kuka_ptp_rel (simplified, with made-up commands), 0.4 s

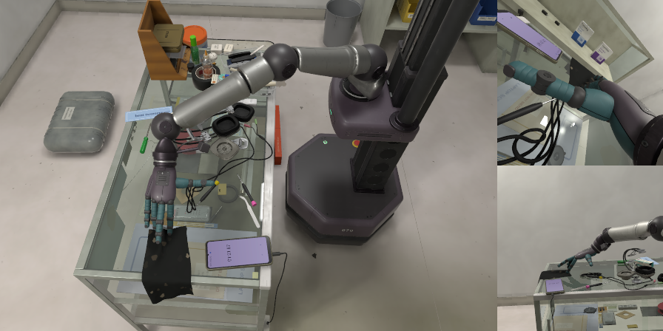R joints -29 71 7 31 43 57 -79, 623 505 748, 1 22 -98, -2 98 22, 96, tips 123 8 35, 21 109 123, 4 153 102, -13 102 122, -35 111 98. Torso joints 470. Camera 385 966 1631, 3 -58 -81, -100 -6 0

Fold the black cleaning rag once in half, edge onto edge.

PTP_REL {A1 1.23, A2 -2.32, A3 -2.57, A4 2.80, A5 -0.26, A6 -0.15, A7 -4.79}
SET_torso({t1 0.8})
